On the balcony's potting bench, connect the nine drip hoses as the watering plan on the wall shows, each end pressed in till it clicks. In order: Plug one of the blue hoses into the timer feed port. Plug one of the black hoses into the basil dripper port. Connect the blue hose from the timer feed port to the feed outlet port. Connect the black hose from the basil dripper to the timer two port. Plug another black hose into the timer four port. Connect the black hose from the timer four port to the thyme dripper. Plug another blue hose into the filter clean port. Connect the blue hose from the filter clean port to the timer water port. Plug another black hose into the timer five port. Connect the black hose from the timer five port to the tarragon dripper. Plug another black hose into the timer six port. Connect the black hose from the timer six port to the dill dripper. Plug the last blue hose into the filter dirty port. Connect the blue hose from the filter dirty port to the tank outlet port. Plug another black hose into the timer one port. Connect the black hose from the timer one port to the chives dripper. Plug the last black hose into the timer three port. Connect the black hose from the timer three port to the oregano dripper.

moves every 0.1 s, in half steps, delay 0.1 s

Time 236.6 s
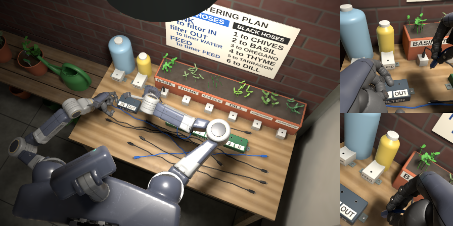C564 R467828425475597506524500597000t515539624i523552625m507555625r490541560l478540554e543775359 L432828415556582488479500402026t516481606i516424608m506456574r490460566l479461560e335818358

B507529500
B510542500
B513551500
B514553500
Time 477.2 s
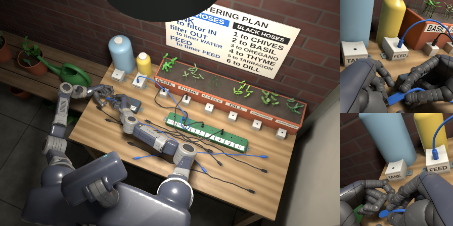C564 R420858440422549539546504589000t515539624i524553626m506552625r490541560l478541554e513834355 L416862443567562459448500414027t516483607i516426608m507456570r490459562l478460556e364829365

L500496498m500500502r500500502
L489492504
R502496498 L476484512r500500501l501500501e497472520
R502492498500498500500 L469472516r500501501e494464523
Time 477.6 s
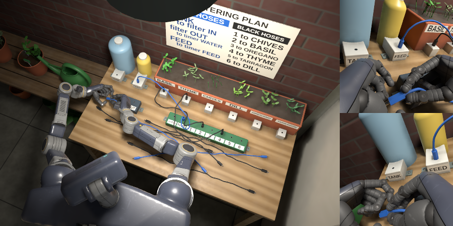C564 R420858440422549539546504589000t515539624i524553626m506552625r490541560l478541554e513834355 L415862443567562460449500414026t516482607i516425608m507456574r490459565l478460558e364829365

R505488497 L467460515502500500500e493466521
R512474498495500491500 L477446507l500501501
R522456499493498483500 L489436494502500498500
R529448498490496474500e522436540 L496432483505498497500
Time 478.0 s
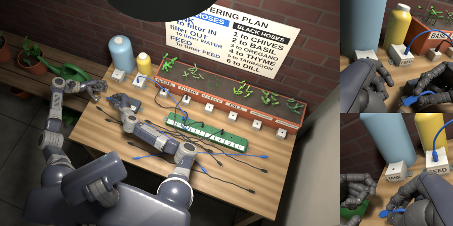C564 R421854441424553537545504589000t515539624i524553626m506552625r490541560l478541554e516829358 L408852447568562460449501414026t516482607i516425608m506456574r490460566l479461559e360822368

R533450497486496470500 L499434478507498497500
R535458499485496467500 L497438467509496493500
R535472499483494467500 L494444457512496490500
R533484499483494467500 L494460446516494488500e476538444
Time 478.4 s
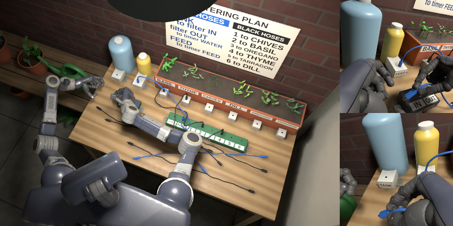C564 R428846441435570530544502590000t515539624i523553625m506552625r490541560l478541554e519818364 L407839442570562465450507413026t516482607i516425608m506456574r490460566l478461560e356824363

R533492499485496467500 L495474441518494489500
R535496499485496467500e489456519 L494490436518494487500
R535498499485496467500e487458516 L494504436519494485500
R535498499485496467500e484462514 L493518438518494487500
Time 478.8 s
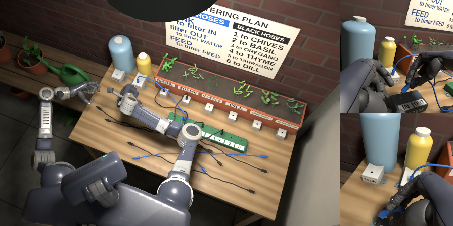C564 R436845440455587518541503591000t515539624i524553625m506552625r490541560l478541554e518808369 L406833431577559476456522413026t516482607i516425608m506456574r490460566l478461560e353835348

R535498499485496467500e480464513 L493528440516494488500
R535500499485496467500 L496538449514494490500
R531504499486496470500 L498546459511496492500
R524520500489496478500 L498544471507498493500
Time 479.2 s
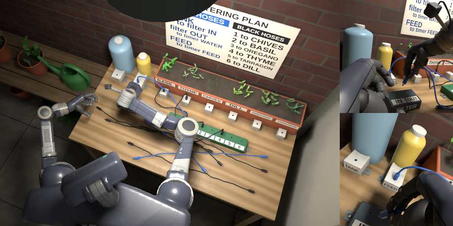C564 R444845440478597506539503592000t515539624i524553626m506552625r490541560l478541554e514800372 L405839419583554488464537415026t516482607i516425608m506456574r490460566l478461560e360848331

R514536500494498487500 L498534484505500497500
R508530499 L501518492
R502510498 L501506494
R501500496 L501500496
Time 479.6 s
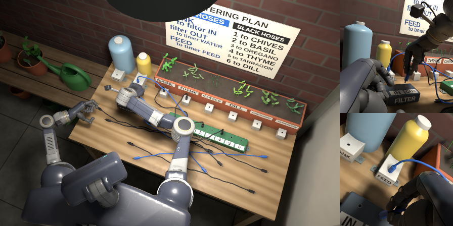C564 R448851441489599500537504593000t515539624i524553626m506552625r490541560l478541554e510800372 L404847415585552492466542416026t516482607i516425608m506456574r490460566l478461560e366852326

hold
hold
hold
hold
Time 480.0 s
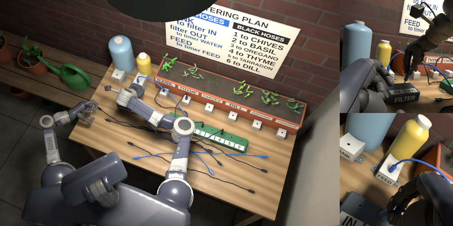C564 R448851440489599501538504593000t515539624i524553626m506552624r490541560l478541554e510800372 L404847415585552491466542416026t516482607i516425608m506456574r490460566l478461560e366852326

hold
hold
hold
hold
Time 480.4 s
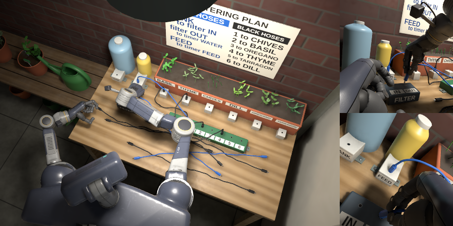C564 R448851440489599501538504593000t515539624i523553626m506552624r490541560l478541554e511800372 L404847415585552491466542416026t516482607i516425608m506456574r490460566l478461560e366852326

R505502497503500496500
R507504495505500495500
R507504493507500493500
R509502493507500493500
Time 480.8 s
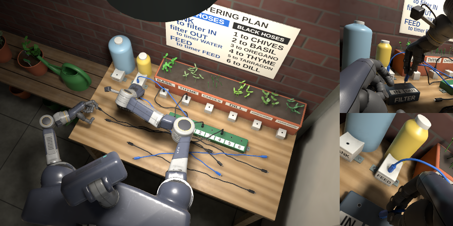C564 R448852440491600502538501593000t515539624i523553626m506552624r490541560l478541554e511801372 L404847415585552491466542416026t516482607i516425608m506456574r490460566l478461560e366852326

R507504493507500495500
R507504493507500495500
hold
hold
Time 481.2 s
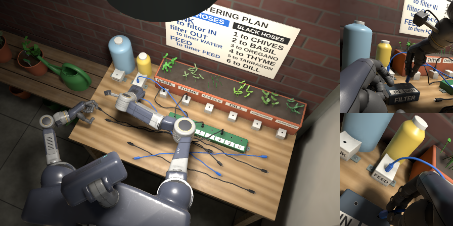C564 R450853439495600508537494593000t515539624i523553626m506552624r490541560l478541554e512801372 L404847415585552491466542416026t516482607i516425608m506456574r490460566l478461560e366852326

hold
R502498498
hold
hold
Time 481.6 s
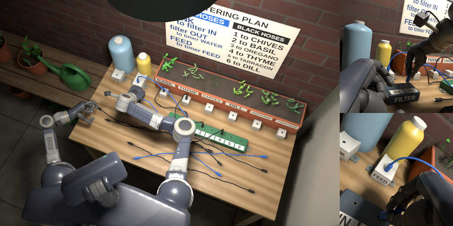C564 R450853439496600508537494593000t515539624i523553626m506552624r490541560l478541554e512801372 L404847415585552491466542416026t516482607i516425608m506456574r490460566l478461560e366852326

R502502498
R500504498
R498508498e496494501
R498508498e496494501
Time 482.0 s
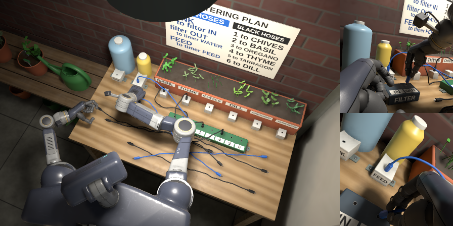C564 R450853440496600508537494593000t515539624i523553626m506552624r490541560l478541554e512802371 L404847415585552491466542416026t516482607i516425608m506456574r490460566l478461560e366852326

R496506499e492502501
R492508499
R490508498
R490510500
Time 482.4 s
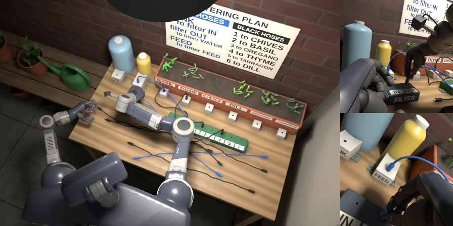C564 R449855440496600508537494592000t514539624i523552625m506551624r490541560l478541554e510801372 L404847415585552491466542416026t516482607i516425608m506456574r490460566l478461560e366852326

R492508499
R496508497
hold
hold
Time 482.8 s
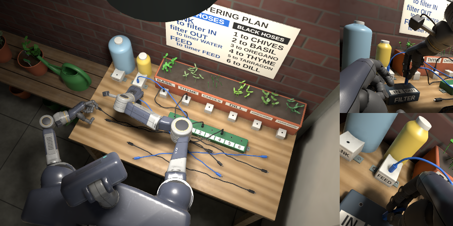C564 R448855440496600508537494593000t515539624i523552625m506550623r490541560l478541554e509801372 L404847415585552491466542416026t516482607i516425608m506456574r490460566l478461560e366852326

R499528494t501506498m500500501
R497544491t501507498i499497499r500500499l501500499
R500542490498500500500t501507498r500501498
R501532494l500500498
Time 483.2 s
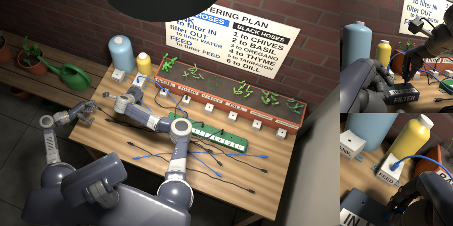C564 R447857440496599509537493592000t515540624i523553625m506546621r490541560l478541554e508802372 L404847414585552491466542416026t516482607i516425608m506456574r490460566l478461560e366852326

hold
hold
hold
R500520498
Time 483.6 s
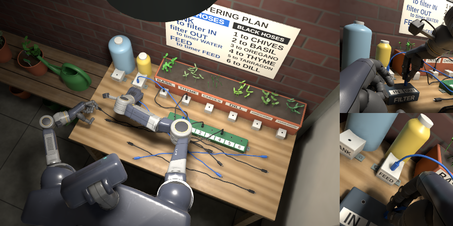C564 R447857440496599510537492592000t515541624i523553626m506547621r490542558l478541552e508803371 L404847414585552491466542416026t516482607i516425608m506456574r490460566l478461560e366852326

R502508498
R502498498t500504499
R502492498i500496499m500504503l501500501
Rt500503499r500499501
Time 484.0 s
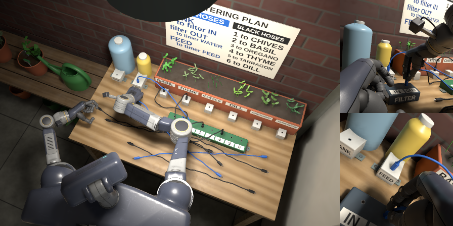C564 R447857440496600508537494593000t515541624i523553626m506547622r490542558l478541552e508803372 L404847415585552491466542416026t516482607i516425608m506456574r490460566l478461560e366852326

Rm500503502
Rl500500501
Rr500500501
hold
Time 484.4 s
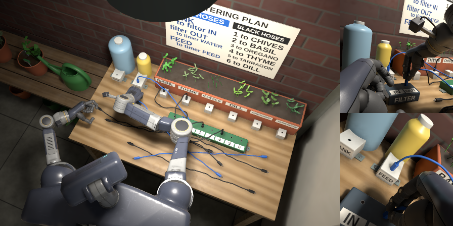C564 R447856440496600508537494593000t515542624i524551626m506549624r490541559l478541554e509802372 L404847415585552491466542416026t516482607i516425608m506456574r490460566l478461560e366852326

Lt500496500i500504500
Rt500498500i500502500m501505501r500500502l501500502 Lt501495500i501505500
Rt500491501i500509501m501512502r500499504l500500502
Rt500486501i500515500m501517502r500499505l501498503
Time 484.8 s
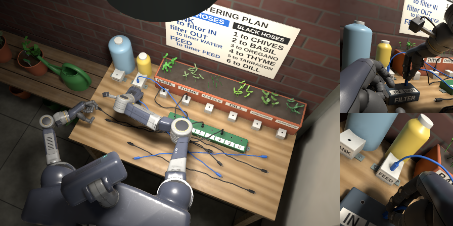C564 R447856440496600508537494593000t515541624i524552625m506550623r490541561l479540555e509802372 L404847415585552491466542416021t517478607i517429608m506456574r490460566l478461560e366852326

Ri500514500m500517502r500499505l500498503
Rt500493500i499510499m500512501l501499503 Lt499502499i500502499m500500499l501500499
R501496496i500503500m500503500r500500503l500500502 L502494498t500501500i499500500m499500500l501500500
R499472494 L503470496t499501500i500501500
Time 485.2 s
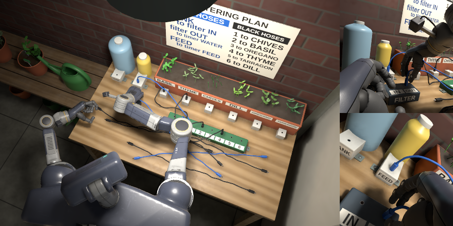C564 R447856440496600508537494593026t515528625i524568625m506569625r490540566l479539559e509802372 L404847415585552491466542416020t517478606i517431607m506456574r490460566l479461559e366852326

R499446492i500499500e501470506 L501444496t500499500i500501500m500500498r500499498l500500498
R495426479m500499500r500500499e505458507 L501438496t500498500i500499500m500500501r500499500l500500501
R487418464502502502500 L502446498r500500501l500500501
R482428447504506513500 L502468498l500500501
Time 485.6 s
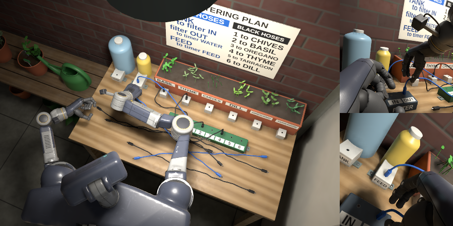C564 R446843437496600508537494592025t515527624i524567625m506567625r490540567l479539559e510796373 L404836415585552491465542416019t517477607i517431608m506457574r490459565l479461559e363851327

R480442434507510523500 L503488496
R480454432508512529500
R482466434507512531500e525512494
R484476445506510527500e519510495
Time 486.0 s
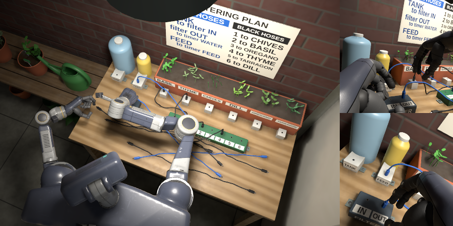C564 R441831423479597515545496589025t515527624i524567625m506567625r490540566l479539559e514795372 L404834415585552491466542416018t517476607i517430608m506456575r490460566l478461560e362850328

R488482460505508519500
R493490479502506510500
hold
hold
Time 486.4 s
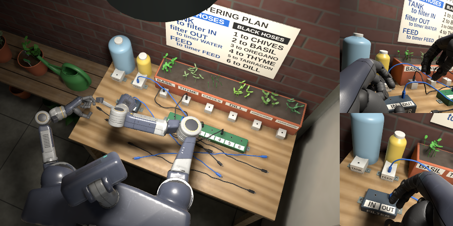C564 R438828416468593519550500586025t515527624i524567625m506567625r490540566l479539559e517797371 L404834415585552491466542416018t517476607i517430608m506456575r490460566l478461560e362850328

hold
hold
Rt500496501i500506502m499496498
Rt500484502i498519503m499484486
Rt500471501i496530501m499479469
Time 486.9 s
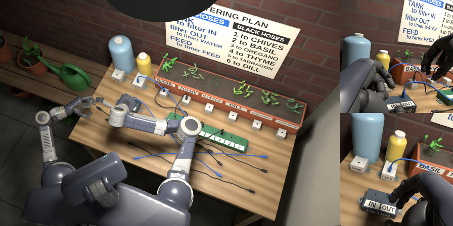C564 R438828417468593519550500586028t515525625i524571627m506564624r490540566l479539559e516797371 L404834415585552491466542416018t517476607i517430608m506456575r490460566l478461560e362850328

Rt500467498i495531497m500483459
Rt500476496i493520495m501493466
Rm501498484
Rm501499494
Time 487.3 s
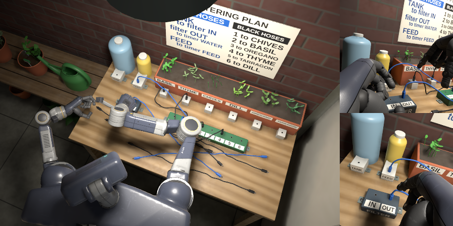C564 R438828417468593519550500586069t515489623i516603625m506544578r490540566l479539559e516797371 L404834415585552491466542416018t517476607i517430608m506456575r490460566l478461560e362850328

Rm500500497
hold
Li500500501
Lt501503505i500496507m500500505
Lt501511513i501484515m499494524
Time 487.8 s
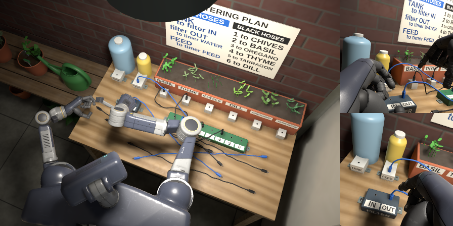C564 R438828417468593519550500586071t515488623i515604624m506544575r490540566l479539559e516797371 L404834415585552491466542416018t517476607i517430608m506456575r490460566l478461560e362850328

Lt500524517i504470515m499469544
Lt498528512i504470508m499443543
Lt499522504i505486502m501446524
Lt499512499i504498501
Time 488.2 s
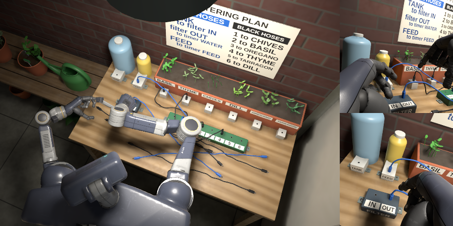C564 R438828417468593519550500586071t515488623i515604624m506544575r490540566l479539559e516797371 L404834415585552491466542416082t516503625i520396624m504416625r490460566l478461560e362850328

R503498496 Lt499506498i503499500m502487499
hold
hold
B499501498
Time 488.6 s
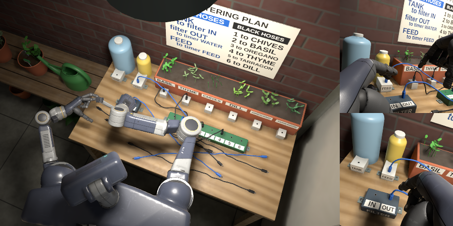C564 R438828416468593519550500586071t515488623i515604624m506544575r490540566l479539559e517797371 L404834415585552491466542416096t516511623i524396625m506394625r490460566l478461560e362850328

B497503490
B492508477
B487514462
B483519450
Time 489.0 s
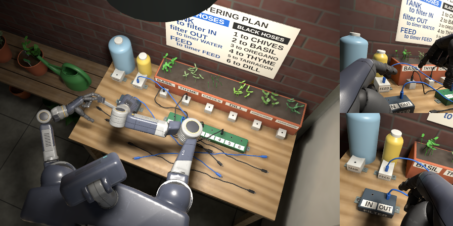C564 R441828416468593520553500585071t515488623i515604624m506544575r490540566l479539559e518797368 L407834415585552488463542417096t515512623i524395624m507394625r490460566l478461560e362850330

B481522441
B479524434
B478525430
B478526430
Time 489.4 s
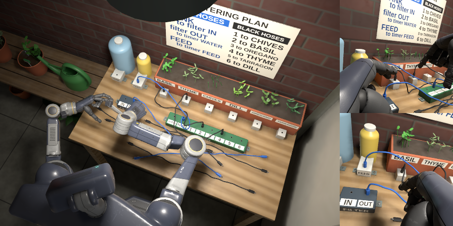C564 R453828408473593525567500574071t515488623i515604624m506544575r490540566l479539559e520797347 L419834413581552474449542425096t515512623i524395624m507394625r490460566l478461560e360850338

B479525433
B480522439
R500500498 B483519447
B487515459
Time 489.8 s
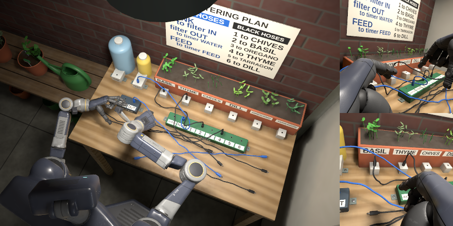C564 R465828397478593530581500558071t515488623i515604624m506544575r490540566l479539559e519797324 L433834409574552457434542437096t515512623i524395624m507394625r490460566l478461560e360850347

B491510472
B496504487
hold
hold
